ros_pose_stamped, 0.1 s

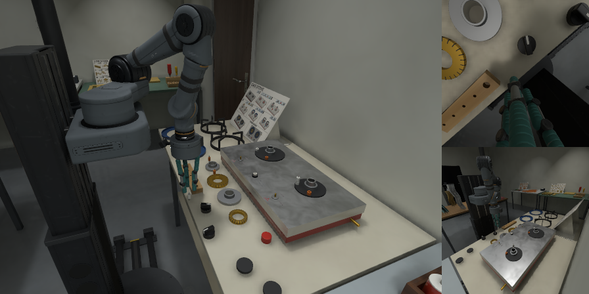R 270 -14 63, 1 0 -100, -2 -100 0, 26. Base. Camera 109 -728 588, 33 83 -45, 93 -37 1
pose: {position: {x: 0.2699, y: -0.0145, z: 0.0628}, orientation: {x: 1.000, y: -0.008, z: 0.003, w: 0.001}}
gripper: {position: 0.0258}
base: {forward: 0.0000, left: 0.0000, turn_left: 0.000}

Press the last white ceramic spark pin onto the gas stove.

pose: {position: {x: 0.2706, y: -0.0146, z: 0.0629}, orientation: {x: 1.000, y: -0.007, z: 0.002, w: 0.002}}
base: {forward: -0.0001, left: 0.0000, turn_left: 0.000}
